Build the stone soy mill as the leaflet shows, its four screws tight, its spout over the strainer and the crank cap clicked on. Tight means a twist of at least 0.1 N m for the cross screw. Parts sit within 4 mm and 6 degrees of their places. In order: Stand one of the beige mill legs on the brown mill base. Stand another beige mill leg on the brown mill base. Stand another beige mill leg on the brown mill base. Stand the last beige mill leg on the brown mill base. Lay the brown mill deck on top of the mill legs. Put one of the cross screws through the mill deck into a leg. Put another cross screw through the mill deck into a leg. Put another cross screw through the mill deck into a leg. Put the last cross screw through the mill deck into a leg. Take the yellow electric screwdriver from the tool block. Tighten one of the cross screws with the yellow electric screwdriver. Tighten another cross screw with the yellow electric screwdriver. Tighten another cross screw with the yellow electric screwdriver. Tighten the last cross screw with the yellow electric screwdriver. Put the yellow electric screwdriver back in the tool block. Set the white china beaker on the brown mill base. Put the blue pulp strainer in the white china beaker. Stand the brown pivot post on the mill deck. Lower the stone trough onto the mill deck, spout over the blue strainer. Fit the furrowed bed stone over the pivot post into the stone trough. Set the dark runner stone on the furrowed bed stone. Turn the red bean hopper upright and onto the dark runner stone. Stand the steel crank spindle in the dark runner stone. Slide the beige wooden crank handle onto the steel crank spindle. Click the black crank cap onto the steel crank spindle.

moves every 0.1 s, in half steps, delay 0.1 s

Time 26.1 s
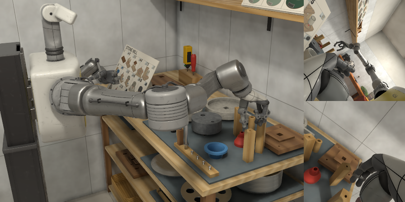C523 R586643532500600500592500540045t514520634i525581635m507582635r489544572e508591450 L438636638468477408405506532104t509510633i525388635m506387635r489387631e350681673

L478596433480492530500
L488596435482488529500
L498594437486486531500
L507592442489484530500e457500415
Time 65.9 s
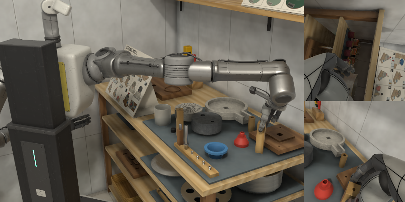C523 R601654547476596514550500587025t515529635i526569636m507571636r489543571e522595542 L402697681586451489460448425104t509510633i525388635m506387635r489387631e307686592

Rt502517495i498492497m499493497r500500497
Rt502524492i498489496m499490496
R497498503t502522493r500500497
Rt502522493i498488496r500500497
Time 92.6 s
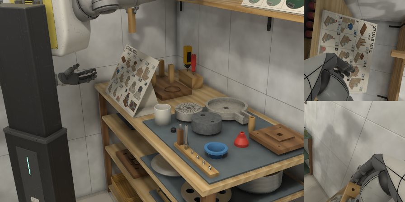C523 R472567715483596478422500562023t515529634i525567635m507568635r489546560e540532630 L417626662584451477450448431104t509510633i525388635m506387635r489387631e310615588

Rt500522494 B509504550
Rt500522494 B508503542
Rt500522494 B506502533
Rt500522493 B504501524
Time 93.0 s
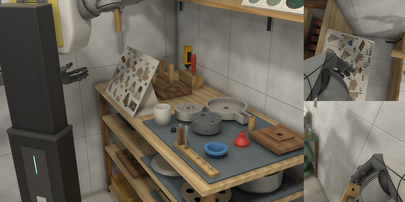C523 R452567729486596476413500550023t515529634i525567635m507568635r489546560e531532659 L406626669586450490461448424104t509510633i525388635m506387635r489387631e312615578

Rt500522493i499489497 B503501515
Rt500522493
Rt499522494
Rt499522493
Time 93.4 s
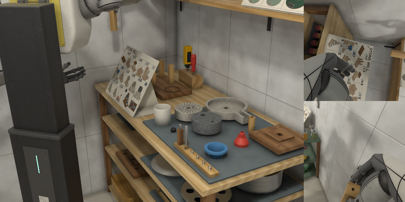C523 R449567731487596476412500547023t515529634i526567636m507568635r489546560e529532664 L404625669587450492463448423104t509510633i525388635m506387635r489387631e313615576

Rt499522493
R498498498t499522493
Rt499522493
Rt499522493
Rt499522493
Rt499522493
Rt499522493
Rt499522493
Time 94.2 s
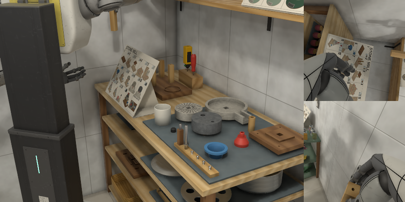C523 R449567731487596476412500548023t515529634i526567636m507568635r489546560e529532663 L405625669587451492463448423104t509510633i525388635m506387635r489387631e313615577

R501508508500504500500t499522493
R503524525500510500500t499522493
R501534546500520500500t499522493
R497534566500530500500t499522493
R495536578502536500500t499522493
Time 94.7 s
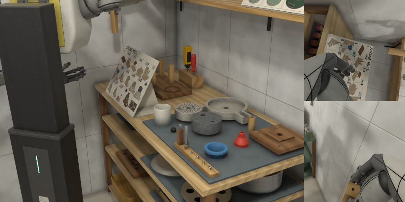C523 R449571737485596476416500554023t515529634i526567636m507568635r489546560e527535665 L405625669587451492463448423104t509510633i525388635m506387635r489387631e313615577

R495540582502538500500t499522493
R505550583502538498500t499522493e471516525
R515558582502536498500t499522493e469518527
R528568574502532498500t498522493
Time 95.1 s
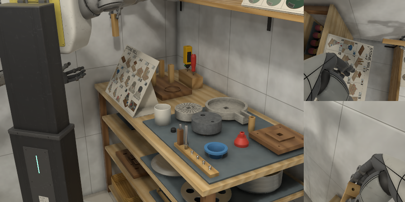C523 R450582756479596481435501576023t515529634i526567636m507568635r489546560e520539672 L404625669587450492463448423104t509510633i525388635m506387635r489387631e313615576

R538578561502528500500t498521493
R549584546504522500500t498521493
R555588530504518498500t498522494
R561590517502514498500t498522494i498489496
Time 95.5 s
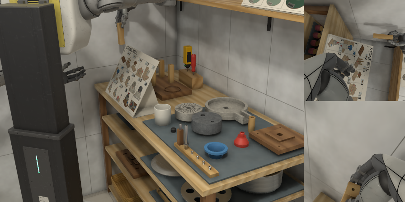C523 R458599769476596485449501586023t515529634i526567636m507568635r489546560e517548673 L404625669587451492463448423104t509510633i525388635m506387635r489387631e312615576

R560590505502510498500t498522494e504546486
R561592495502508500500t498522493e508546481
R562590485t498522493e510546479
R561590477t498522493
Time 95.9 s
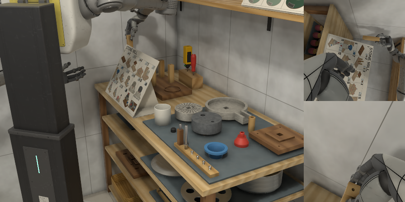C523 R470618770475596487455500589023t515529634i526567635m507568635r489546560e519558670 L404625669587450492463448423104t509510633i525388635m506387635r489387631e313615576

R559586472t498522494
R554582468t498522494
R546578467500500498500t498522494
R533566474t498522493
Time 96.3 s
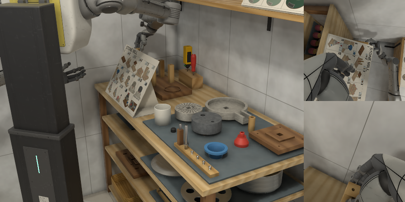C523 R483636764475596488455500590023t515529634i526567635m507568635r489546560e521568664 L405625669587451492463448423104t509510633i525388635m506387635r489387631e313615576

R518552484t498522493
R507532493t498522493
R500512496t498522494
Rt498522494
